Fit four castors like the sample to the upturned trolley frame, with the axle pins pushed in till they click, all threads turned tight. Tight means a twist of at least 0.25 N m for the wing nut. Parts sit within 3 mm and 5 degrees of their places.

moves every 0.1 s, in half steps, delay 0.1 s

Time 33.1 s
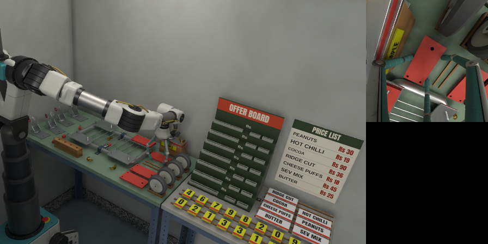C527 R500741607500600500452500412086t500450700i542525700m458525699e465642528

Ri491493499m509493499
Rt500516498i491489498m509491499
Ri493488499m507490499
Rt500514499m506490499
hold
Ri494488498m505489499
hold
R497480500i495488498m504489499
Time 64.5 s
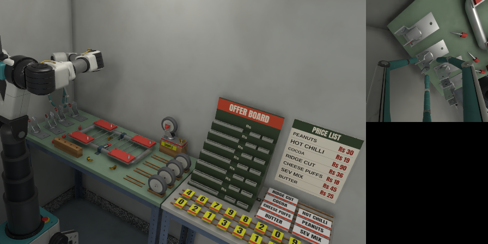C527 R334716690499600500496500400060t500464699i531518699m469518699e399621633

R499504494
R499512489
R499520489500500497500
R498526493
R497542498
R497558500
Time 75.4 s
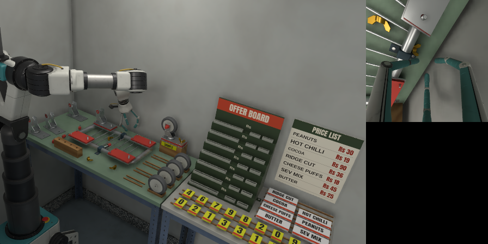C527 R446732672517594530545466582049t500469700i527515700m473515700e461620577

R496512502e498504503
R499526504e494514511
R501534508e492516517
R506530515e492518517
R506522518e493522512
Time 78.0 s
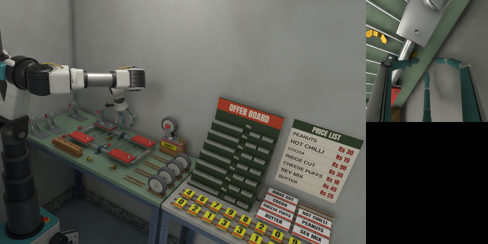C527 R439732676516594530545466583049t500469700i527515700m473515700e459620583

hold
hold
R497512500
R499526504
R501534508
R507528513
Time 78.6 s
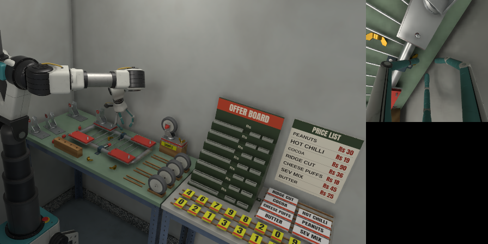C527 R438734676516594530545466583049t500469700i527515700m473515700e458621584

R509522515
R510516513
R512510504
R515504494
R519498489
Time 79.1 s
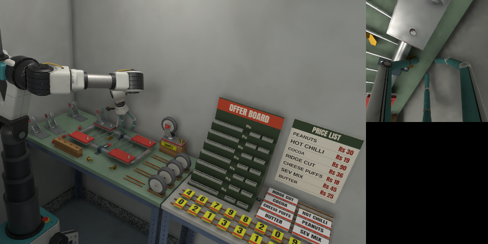C527 R440739678516594530545466583049t500469700i527515700m473515700e457625586

R520498490
R515498494
R507496498
R498482499
R494466501e504480495
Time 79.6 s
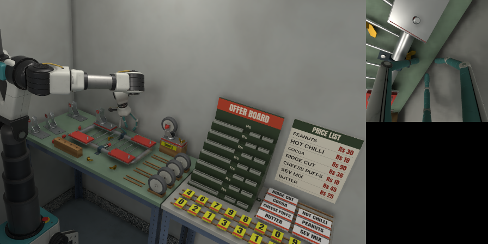C527 R444740677516594530545466583049t500469700i527515700m473515700e458625583

R493456499
R491456498
R493468499
hold
hold
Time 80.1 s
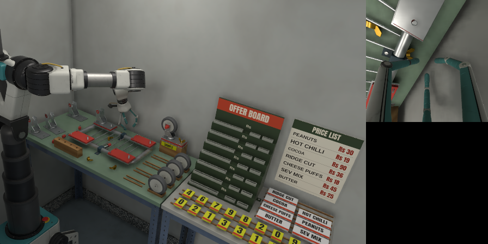C527 R443732677516594530545466583049t500469700i527515700m473515700e459621582

hold
R480498497500524500500
R462498490500546500500
R447496489500562500500
R449496488501562498500
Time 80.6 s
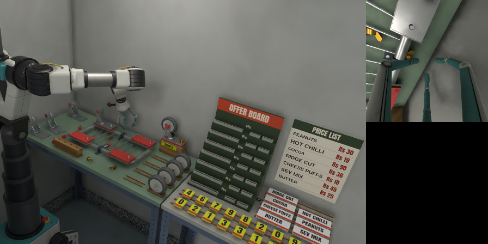C527 R441732676519594528554466577049t500469700i527515700m473515700e458620585

R463496492501544498500
hold
hold
hold
hold
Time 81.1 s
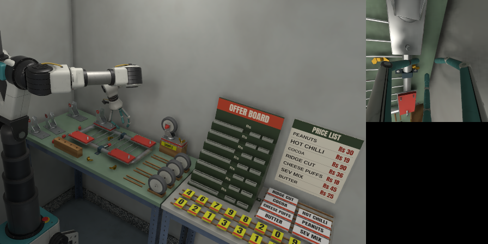C527 R435732675527594522573465559049t500469700i527515700m473515700e454620591

R498514499
R502528501
R506534505
R513528510
R515522510
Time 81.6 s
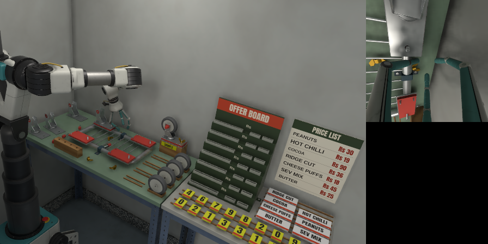C527 R436736675527594522573465559049t500469700i527515700m473515700e454622592

R517518508500500500500
R516510500
R516504490
R516498482
R515498481
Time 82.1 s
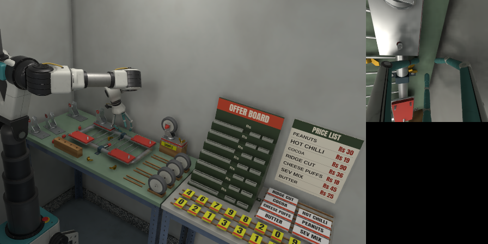C527 R440740676527594522573466559049t500469700i527515700m473515700e454625592

R515500484
R512500484
R511490486t500498500
R509476489
R507464491t500497501
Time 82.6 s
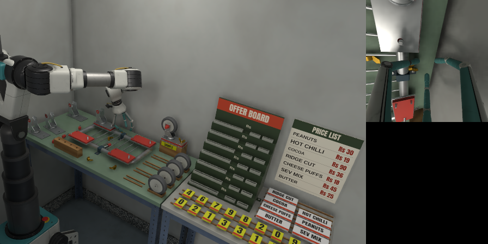C527 R440738675526594522574466558048t500470699i527515700m473515700e455624589

R500460497t500497501
R493466502t500499500
Rt500501500
hold
Rt500501500
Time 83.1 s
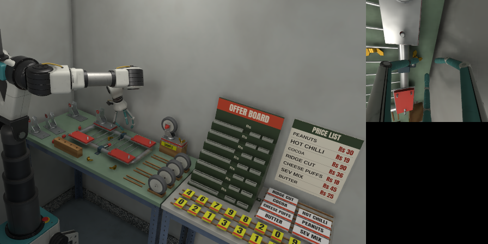C527 R442732674526594522573466559050t500468700i527515700m473515700e456621588

hold
hold
R498498486498544503500e490500515
R499498472496588505500e481504531
R500498462499622502500
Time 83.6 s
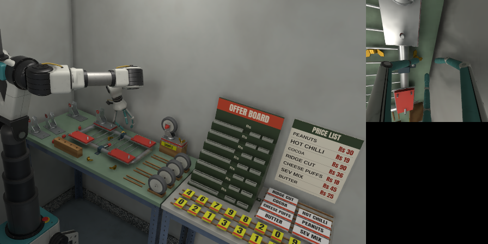C527 R442732674527594520576466555049t500468700i527515700m473515700e456621589

R500498462500624497500
R499496472499588494500
R500496484501548496500
R499498494500516497500
hold
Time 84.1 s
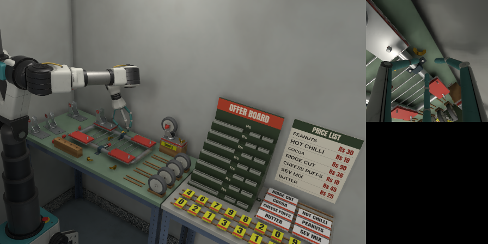C527 R442732666534594497594466491049t500468700i527515700m473515700e451623596

R497498498
hold
R498504499
R501520498
R506530499
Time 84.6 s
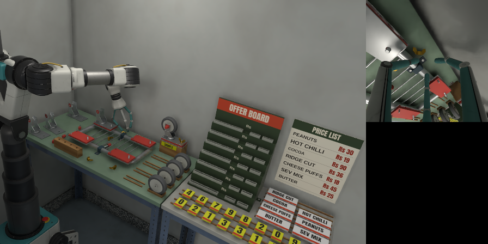C527 R443733665534594496593466490049t500468700i527515700m473515700e451623596

R512530497
R517524498
R518518499
R513512505
R505506514
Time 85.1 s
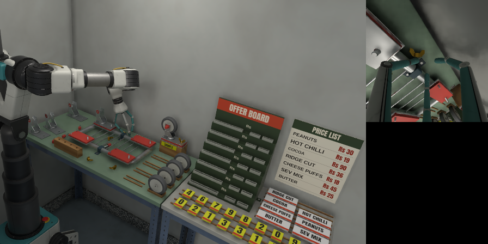C527 R446739665534594496593466490049t500468700i527515700m473515700e451626596

R496502522
R493498525
R496498522
hold
R498490503
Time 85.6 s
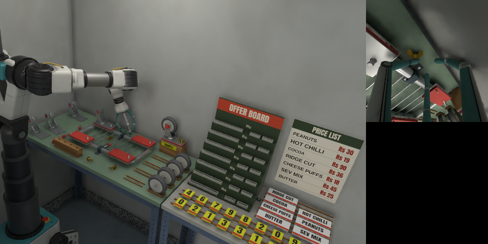C527 R446740669534594496593466490048t500469700i525516700m473515700e448628599

R498474499i503500500
R500460497i504501500
R499452494
R499460494i504501500
R497474498
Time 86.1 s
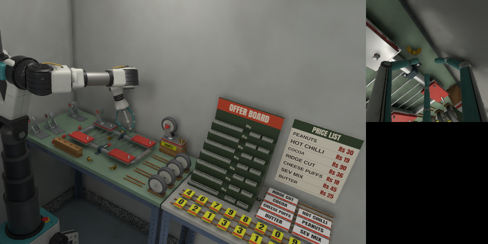C527 R446734669534594497593466490050t500469700i527516700m473515700e449625598

Ri502501500
Ri501501500
Ri500501500
hold
R497496500500492500500
R493496499498456506500
R487496500497416510500i500500499
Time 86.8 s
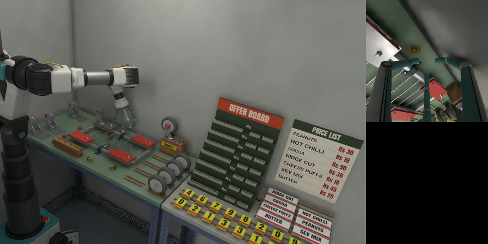C527 R446732669534594497594466491050t500469700i528516700m473515700e450623597

R482498501499384512500
R479498501502370507500i499499500e543486429
R479498501506366499500
R480498502508374493500
R484498500506410492500
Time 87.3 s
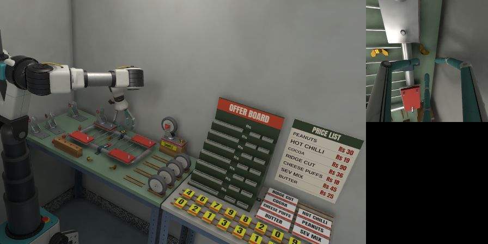C527 R442732671523595519575470559050t500469700i528516699m473515700e458621585

hold
R494498501502484497500
hold
hold
hold
